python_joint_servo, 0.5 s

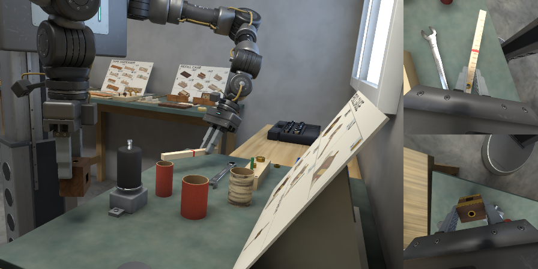R joints 94 25 -117 114 -65 -7 -50, 451 -189 109, 1 0 -100, -72 69 -1, 55. L joints 83 51 -120 107 -38 11 39, 417 250 55, -13 -50 -85, -98 22 1, 15. Torso joints 877. Camera 967 -461 306, -61 76 -23, 77 64 6
right.servo_j([1.645, 0.443, -2.045, 1.988, -1.139, -0.122, -0.871])
right.gripper.move(0.055)
left.servo_j([1.445, 0.898, -2.086, 1.863, -0.663, 0.190, 0.686])
left.gripper.move(0.015)
torso.move(0.877)

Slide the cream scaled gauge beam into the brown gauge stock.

right.servo_j([1.666, 0.385, -1.980, 2.183, -1.228, -0.151, 0.120])
right.gripper.move(0.045)
left.servo_j([1.484, 0.587, -2.118, 1.527, -0.766, 0.434, 0.422])
left.gripper.move(0.000)
